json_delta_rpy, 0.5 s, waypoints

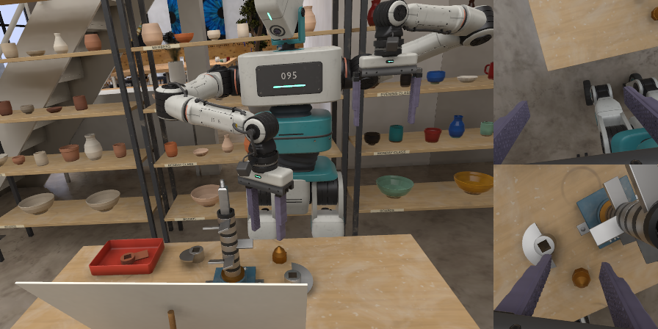R 506 -57 147, -1 0 -100, -53 -85 1, 66. L 300 249 358, 0 0 -100, 0 -100 0, 128. Base. Camera 1204 22 587, -92 -16 -35, -14 99 -8

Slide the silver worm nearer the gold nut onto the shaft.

{"right": {"position": {"x": 27.4, "y": 56.3, "z": -84.4}, "rotation": {"roll": 0.3, "pitch": -0.6, "yaw": -8.9}}, "left": {"position": {"x": 0.0, "y": 0.0, "z": -0.1}}, "base": {"forward": -0.2, "left": 0.0, "turn_left": 0.0}}
